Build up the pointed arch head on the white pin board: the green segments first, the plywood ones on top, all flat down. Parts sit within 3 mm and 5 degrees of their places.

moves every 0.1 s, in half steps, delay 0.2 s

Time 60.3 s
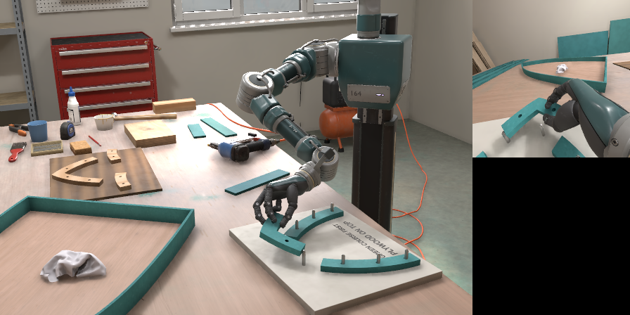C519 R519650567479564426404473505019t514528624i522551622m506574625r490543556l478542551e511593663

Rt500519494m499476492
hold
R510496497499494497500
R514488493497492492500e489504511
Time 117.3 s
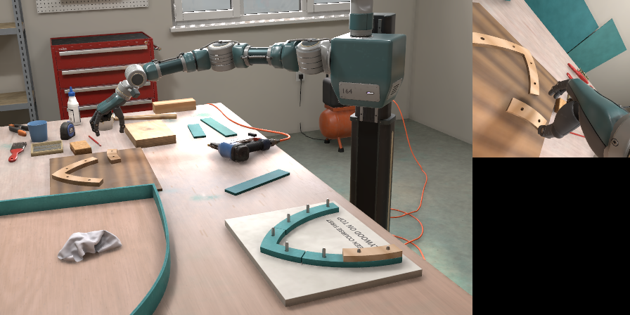C519 R380644752494599512405498470070t515504624i524589626m506589625r490540565l479539559e486583776

hold
hold
hold
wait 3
R506500500
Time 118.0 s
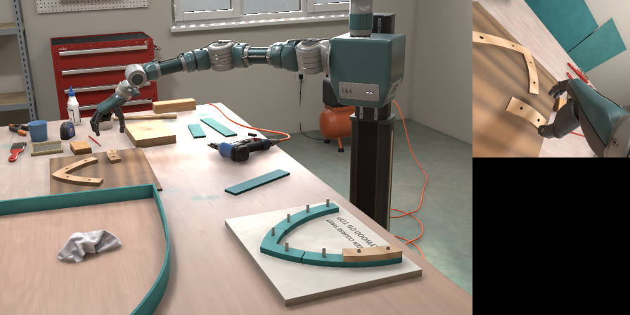C519 R380644752494599512405498470070t515504624i524589626m506589625r490540565l479539559e486583777

hold
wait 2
R506520500t500505500i500496500m500495500
R505546497
R505566497502500501500t500505500i500496500m500495500
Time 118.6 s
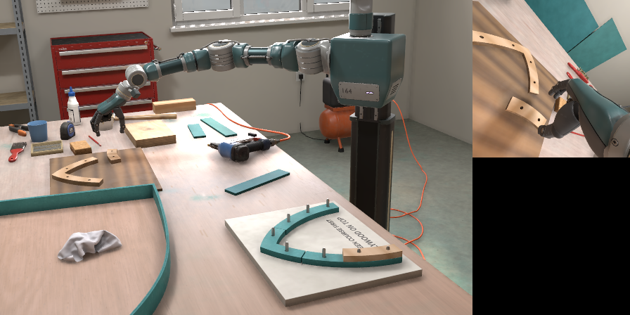C519 R381645752494599512405498470070t515504624i524589626m506589625r490540565l479539559e486583777

R505572497t500504500i500496500m500495500
R505562495501498502500t500504500i500496500m500495500
R505544497t500504500i500496500m500495500
R506532500t500504500i500495500m500495500
